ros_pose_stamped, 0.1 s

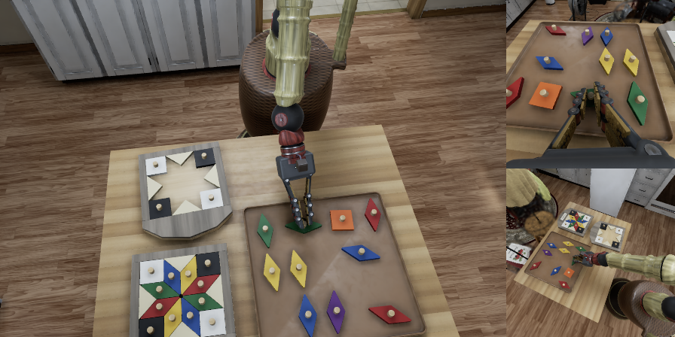R 679 89 44, 67 25 -70, 35 -94 1, 13. Base. Camera 1160 16 1025, -54 -7 -84, -11 99 -1
pose: {position: {x: 0.6795, y: 0.0886, z: 0.0442}, orientation: {x: -0.907, y: -0.167, z: -0.380, w: 0.067}}
gripper: {position: 0.0127}
base: {forward: 0.0000, left: 0.0000, turn_left: 0.000}

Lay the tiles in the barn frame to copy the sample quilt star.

pose: {position: {x: 0.6789, y: 0.0873, z: 0.0504}, orientation: {x: -0.907, y: -0.166, z: -0.380, w: 0.067}}
gripper: {position: 0.0000}
